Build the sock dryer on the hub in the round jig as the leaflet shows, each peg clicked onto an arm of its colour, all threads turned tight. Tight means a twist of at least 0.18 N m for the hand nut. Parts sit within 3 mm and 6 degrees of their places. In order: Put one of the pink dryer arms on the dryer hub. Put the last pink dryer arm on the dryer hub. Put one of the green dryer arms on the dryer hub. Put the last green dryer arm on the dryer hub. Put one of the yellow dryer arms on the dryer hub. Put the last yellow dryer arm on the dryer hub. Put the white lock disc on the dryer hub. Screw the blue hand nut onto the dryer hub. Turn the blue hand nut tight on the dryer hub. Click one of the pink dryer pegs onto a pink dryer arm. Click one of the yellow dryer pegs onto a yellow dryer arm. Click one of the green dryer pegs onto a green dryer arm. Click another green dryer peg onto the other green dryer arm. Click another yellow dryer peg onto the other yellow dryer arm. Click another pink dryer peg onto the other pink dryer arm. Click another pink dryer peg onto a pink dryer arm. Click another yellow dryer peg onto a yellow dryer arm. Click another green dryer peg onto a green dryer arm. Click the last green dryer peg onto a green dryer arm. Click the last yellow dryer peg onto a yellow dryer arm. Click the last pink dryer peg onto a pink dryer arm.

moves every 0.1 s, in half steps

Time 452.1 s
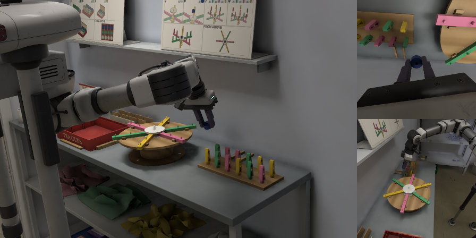C518 R510628624523595522413510548028e488562522

R379494555467442516500
R378498557470446519500
R377498555474452518500
R380498550479462515500
R389500542486474513500
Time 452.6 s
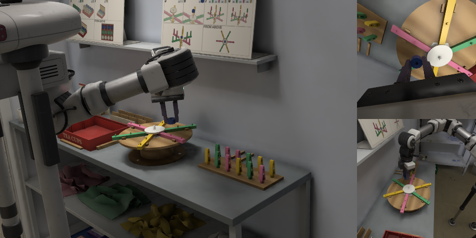C518 R480627638504600503400504504028e493559548

R417502531493488509500
R447502518
R475502508499500502500
R489500503
hold
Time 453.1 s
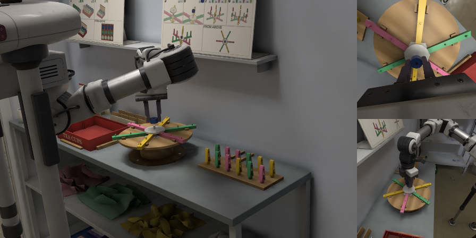C518 R467627642500600500400500498028e493559557

hold
R500500500
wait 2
R500506500
R500510500
R499512502
R499510502
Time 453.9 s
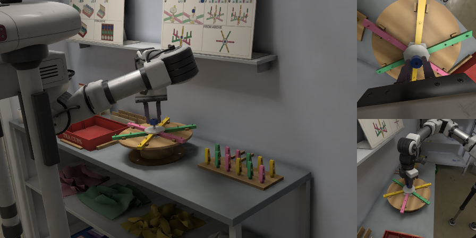C518 R467629643500600500400500498028e494560557

R500510500
R500512500
R500512500
R500512500
R500510500
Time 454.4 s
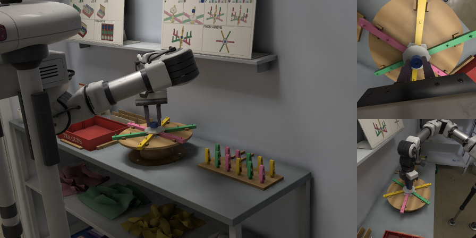C518 R467632643500600500400500498028e494561558

R500508500
hold
R500504500
hold
hold
R500510500
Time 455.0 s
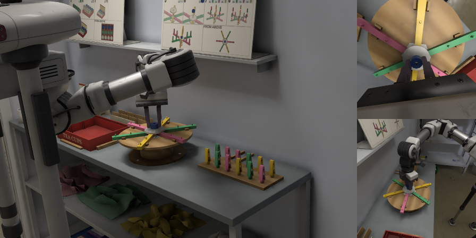C518 R467632643500600500400500498028e494562558

R500514500500508500500
R500516500500548500500
R500516500500592500500
R500516500500616500500
R500516500500622500500
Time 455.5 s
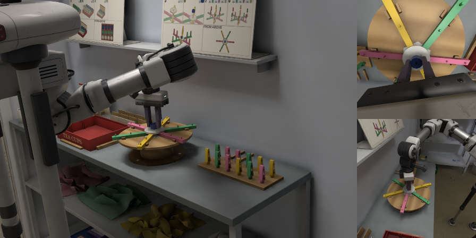C518 R467632643500600500418500557028e493559558

R498516499502624501500e500504500
R498516499502626501500e502510499
R498516499501624502500
R498516501501624502500e504510501
R498516501501624502500e504512501
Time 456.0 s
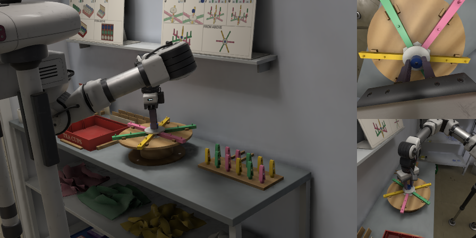C518 R467633642501600500512500599028e493557558

R498516501501624502500e500500500
R498516501501624502500e502508499
R498516501501624502500e505514497
R498516501504624501500e502506499
R498516501502624501500e500498500
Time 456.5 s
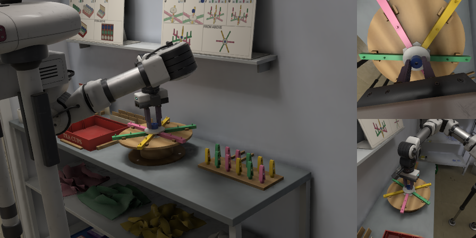C518 R467633642501600500589500546028e493557558

R499516502502624501500e504512501
R499516502501624502500e502508501
R499516502501624502500e499498502
R499516502502624501500e504512501
R499516502502624501500e504512501
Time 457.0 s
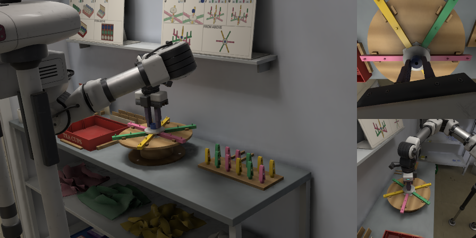C518 R467633642501600500576499435028e493557558

R499516502501624502500e499500502
R499516502501624502500e504514501
R499516502501624502500e504514499
R499516502501624502500e500500500
R499516502502624501500e500502500
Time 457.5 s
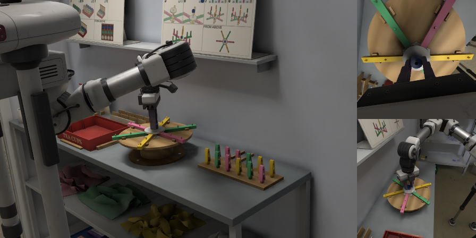C518 R467633642500600499479499402028e493557559

R499516502502624501500e505514497
R499516502501618502500
R499514502502578501500
R499514502502532501500
hold
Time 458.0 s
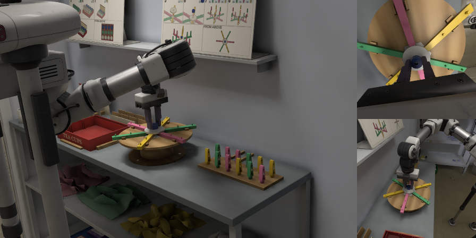C518 R467633643500600500423500436028e492556559

hold
R500508500
R500502500502500501511
R500500500
hold
hold
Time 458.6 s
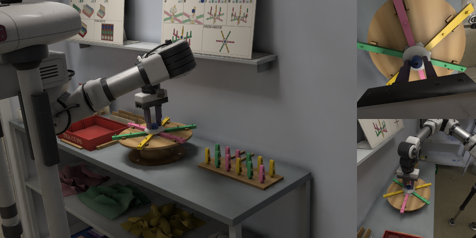C518 R467633643500600500423500436039e492556558

hold
hold
R500500500500492500500
R500500500500452500500
R500500500500406500500
R502500501500380500500
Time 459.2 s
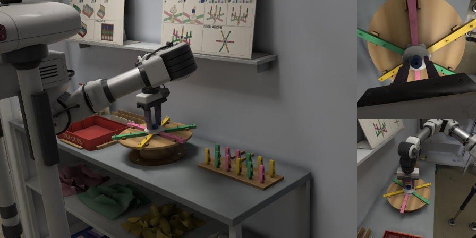C518 R467633643500600500447500415039e493558558

R500500500501374498500
R500502500501374498500e508534500
R500502500499374498500
R500500500498376499500
R500500500500374500500
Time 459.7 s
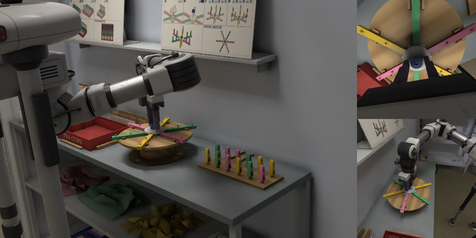C518 R467633643500600500543500410039e495566558

R500500500500374500500
R500502500501374498500
R500500500501374498500
R500500500500374500500
R500500500500374500500e504524501
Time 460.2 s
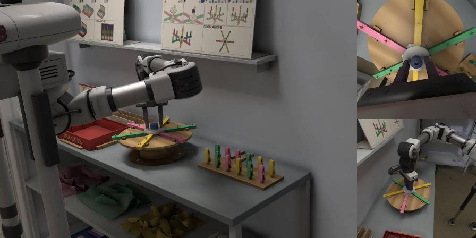C518 R467633643500600500600500509039e496571558

R500502500500374500500
R500502500501374498500
R500500500501376498500
R500500500498376499500
R500500500498374499500
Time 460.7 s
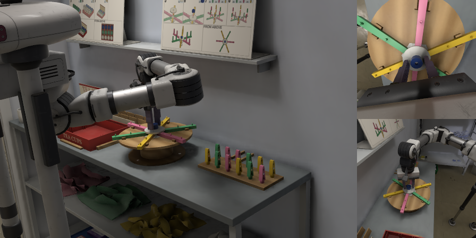C518 R467633643500600500537500593039e497576558

R500500500500374500500
R500500500500374500500e502520499
R500500500501374498500
R500502500501374498500
R500500500500374500500
